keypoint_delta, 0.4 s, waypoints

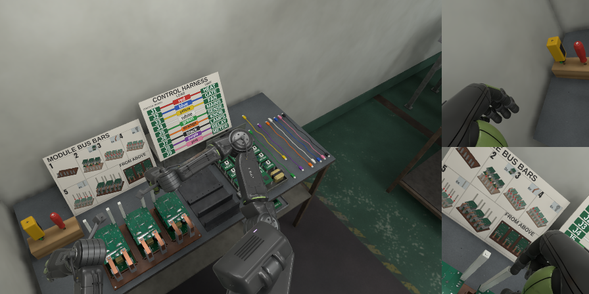R -213 1105 674, -7 100 4, -59 -7 81, 11, tips 15 28 124, 15 64 125, 7 44 74, -10 40 66, -21 39 60. L -375 958 311, 0 100 0, 99 0 -13, 65, tips 15 -6 124, 21 -87 125, 4 -87 125, -13 -87 122, -28 -90 109. Base. Camera 1339, 4 78 63, 100 -5 0

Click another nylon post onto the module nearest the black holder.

R498501503508500494502501501t500499500i500506502m500500500r500500500l500500500 L499500501504501499495501500t500500500m500500500r500500500l501500500 B500500500
